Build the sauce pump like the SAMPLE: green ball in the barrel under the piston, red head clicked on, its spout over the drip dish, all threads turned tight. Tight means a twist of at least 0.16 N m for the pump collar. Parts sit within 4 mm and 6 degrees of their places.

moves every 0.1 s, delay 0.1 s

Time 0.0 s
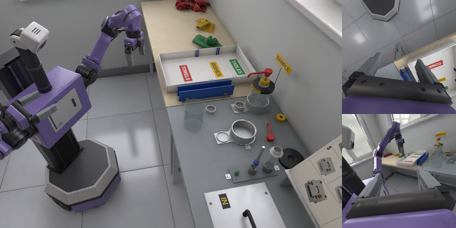C548 R384664415561507579579507439094e293717349 L458681503500600500546500589094e419669563

hold
R500499500 L500499500
R500496500e500496500 L500496500e500496500
R500491500e500491500 L500491500e500491500
R500485500e500485500 L500485500e500485500
R500479500e500479500 L500479500e500479500
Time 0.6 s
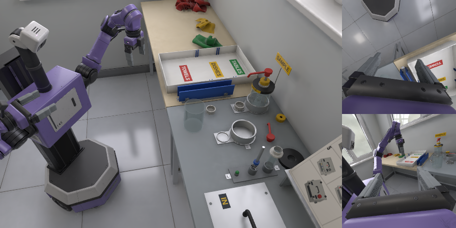C548 R384661415561507579579507439094e293715349 L458678503500600500546500589094e418667563

R500474500e500474500 L500474500e500474500
R500469500e501470500 L500469500e499470499
R500466500e502468499 L500466500e497467498
R500466500e502468499 L500466500e497467498
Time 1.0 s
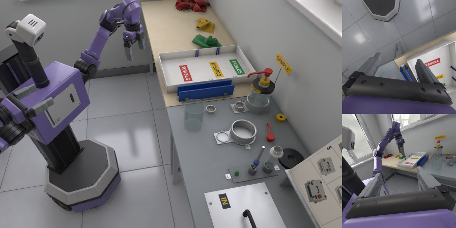C548 R384652415561507579579507439094e294706349 L458670503500600500546500589094e418658563

R500468500e501469500 L500468500e498469499
R500470500e500471500 L499470500e499471500
R500471500e500472500 L500471500e499471500
R500472500e500472500 L500472500e500472501
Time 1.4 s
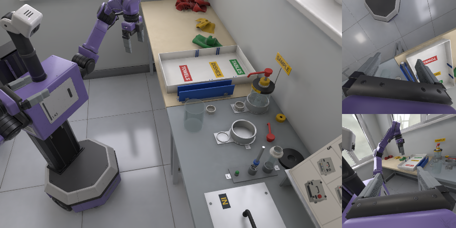C548 R384643415561507579579507439094e294696349 L458660503500600500546500589094e418648562

R500472500e500472500 L500472500e500471500
R500471500e500471500 L500471500e500471500
R500471500e500471500 L500471500e500471500
R500470500e500470500 L500470500e500471500
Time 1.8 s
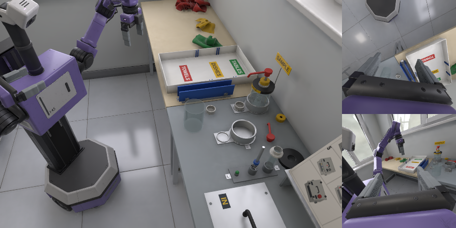C548 R384633415561507579579507439094e294687349 L458651503500600500546500589094e417639562

R500471500e499471500 L500471500e500472500
R500472500e500472500 L500472500e500472500
R500473500e500473500 L500473500e500473501
R500472501e500472500 L500472500e500472500
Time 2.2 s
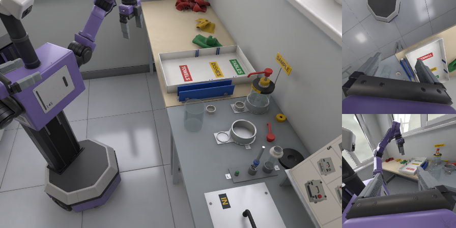C548 R384625415561507579579507439094e294678349 L458642503500600500546500589094e417630562

R499472501e500472500 L500472500e500472501
R500471500e500471500 L500471501e500472501
R500471500e500471500 L500471501e500471500
R500471500e500471500 L500471500e500471500
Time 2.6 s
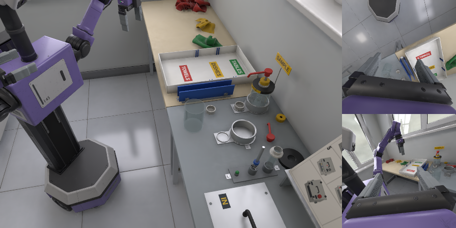C548 R384616415561507579579507439094e294669349 L458633503500600500546500589094e418621562

R500472500e500471500 L500471500e500471500
R500471500e500471500 L500471500e500471500
R500472500e499472500 L500472500e501472501
R500470500e500470500 L500470500e500471500
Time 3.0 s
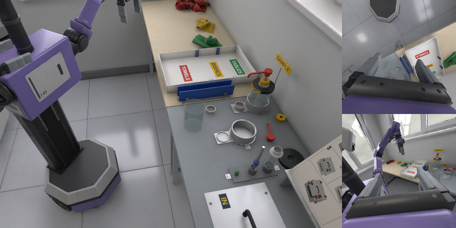C548 R384607415561507579579507439094e294660349 L458624503500600500546500589094e417612562

R500471500e500471500 L500471500e500471500
R500471500e500471500 L500471500e500471500
R499473500e499472500 L500473500e501473501
R500475500e498474501 L499476500e503475503
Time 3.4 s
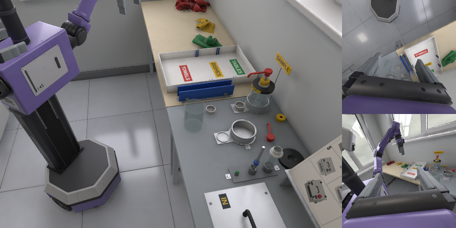C548 R384598415561507579579507439094e294651349 L458615503500600500546500589094e418603562

R500480500e497478501 L499480500e504479504
R500485500e498484501 L500485500e503485503
hold
R500496500
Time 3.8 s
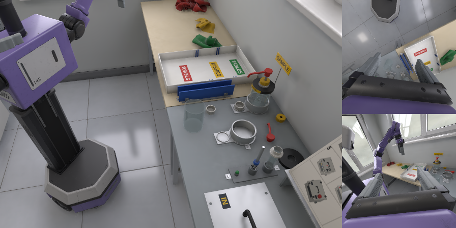C548 R384592415561507579579507439094e293646349 L458609503500600500546500589094e419598563

hold
hold
hold
hold
B502500498
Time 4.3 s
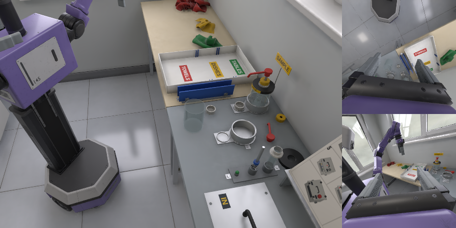C548 R384592415561507579579507439094e293645349 L458609503500600500546500589094e419598563

B509500492
B521500480
B534499468
B546498457
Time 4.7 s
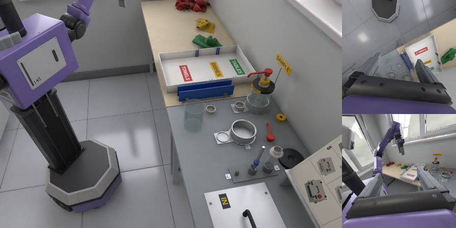C548 R385591413564507577577506436094e294645348 L462608498501600499549500587094e429598556

R505501495 B556497449
L503501496 B563497443
L500500497 B567496439
L499499498 B569496437
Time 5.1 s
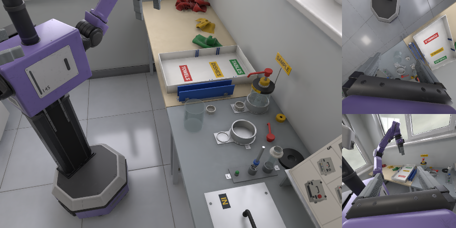C548 R396592393574507567566507425094e295645344 L485609466500600500561500579094e462598528

R498500499 B568496438
B564497443
B558497447
B549498454
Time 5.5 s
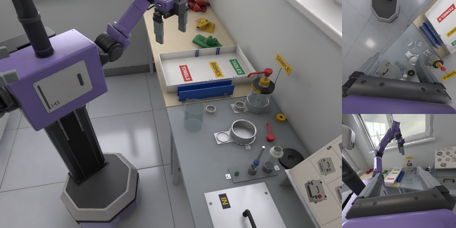C548 R404592369585507553552507415094e296645339 L504609426500600500574500567094e491597492

B539498464
B527499477
R498499504 B514499489
R500499504 L499499505 B506499502
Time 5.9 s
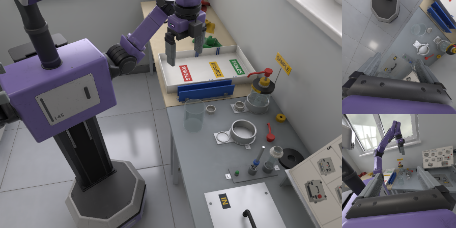C548 R406592356589507545544507411094e296645336 L511609402500600501580500560094e502597474

B508500513
B516500526
L502501499 B526500540
B534501553
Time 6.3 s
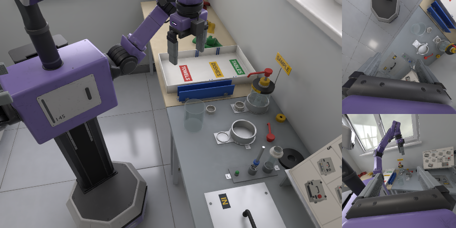C548 R411591356587507548548506413094e305645326 L514608407501600499577500564094e503597477

L504502497 B541502565
R503500500 B546503573
L501500504 B549503578
R501499503 B552504582
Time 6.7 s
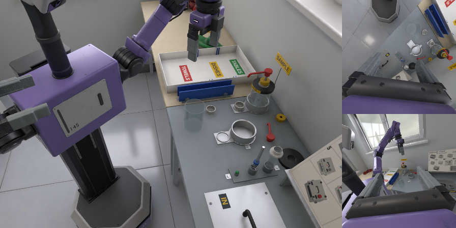C548 R437592346577507563563507423094e339645298 L529609415500600500565500576094e504597484

B553504584
B554504584
B552504580
B549504576
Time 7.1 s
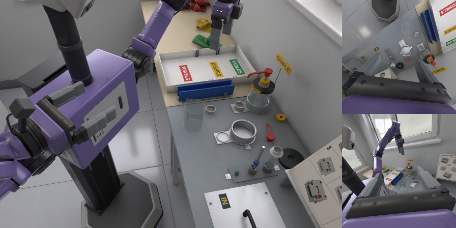C548 R470592343560507579579507439094e386645274 L544609431500600500545500589094e504598492

B543503568
B538503558
B531502547
B524502535
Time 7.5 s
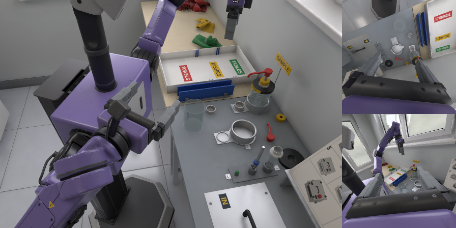C548 R497592347544507589589507455094e424645263 L553609447500600500528500596094e502598499

L499499499 B515501521
B507501509
R496499499 L498499499
hold
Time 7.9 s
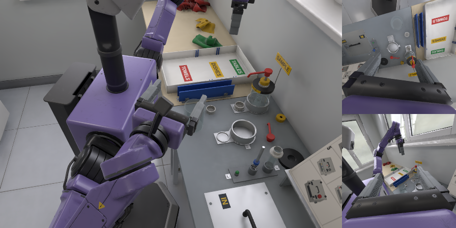C548 R506592348539507592591507460094e434645261 L556609452500600500523500597094e502597500

L498499499
hold
hold
hold
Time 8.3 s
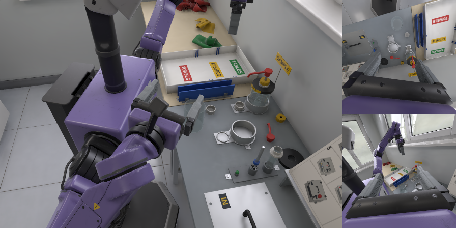C548 R505592348540507592591507460094e433645261 L555609451500600500523500597094e502597500

hold
hold
B500500500
L499502497499500501500
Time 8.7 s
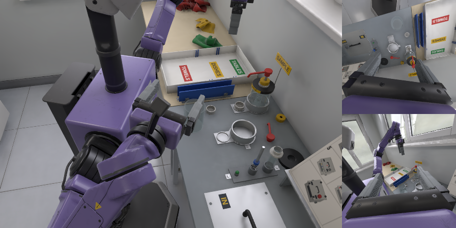C548 R505592348540507592591507460094e433645261 L555609451500600500523500597094e502597500

L497504493497500503500
L494506488494501506500
L491508482492501508500
L487510475489501511500
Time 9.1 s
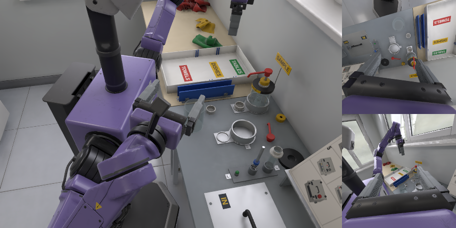C548 R505592348540507592591507460094e433645261 L554610449496600496523504597094e503598500

L484511469486501513500e508506502
L481510463483501516500e508508502
L479508458480500519500e509509503
L476506454477499521500
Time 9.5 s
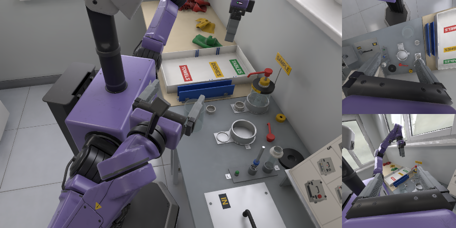C548 R505592348540507592591507460094e433645261 L549613439482597482522522595094e506600500

L476501450474498523500
L476496447472497525500
L478490445470495527500
L482483444469493528500
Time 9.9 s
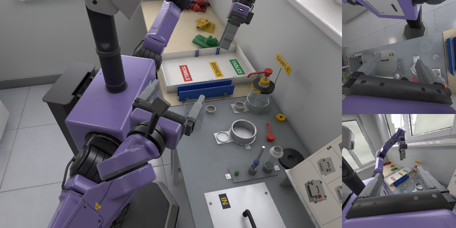C548 R505592348540507592591507460094e433645261 L542614424461581457511551586094e510604502

L488476445468490529500e514520506
L496471447467487530500e514522507
L505467451467484531500e513525508
L516465455467481532500e512525508
